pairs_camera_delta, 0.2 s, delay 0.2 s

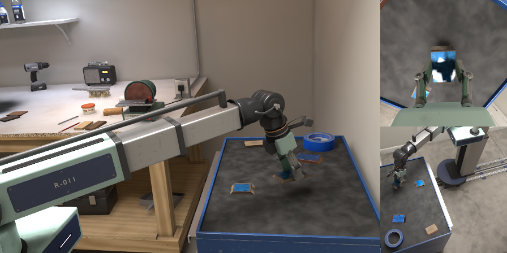R 293 129 1150, 39 83 40, 32 28 -90, 52. Base. Camera 590, -9 -94 -32

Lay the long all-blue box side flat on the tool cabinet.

position x=-30 y=+3 z=-15 rotation rx=+0.4 ry=+4.7 rz=+1.7 grip=-9 | base forward=+0 left=+0 turn_left=+0.0
